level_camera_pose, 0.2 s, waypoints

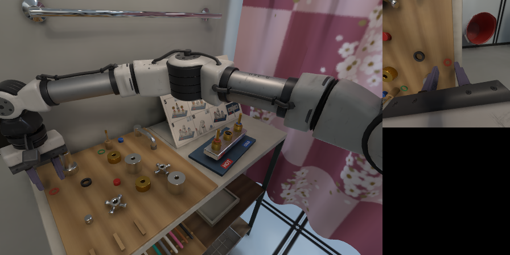R -345 399 357, 3 100 -1, -64 1 -77, 38. Base. Camera 451, 3 53 85, 100 -5 0
R414600339503600499436501423038 B500500500

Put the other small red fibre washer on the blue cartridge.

R413603339502600499436501423038
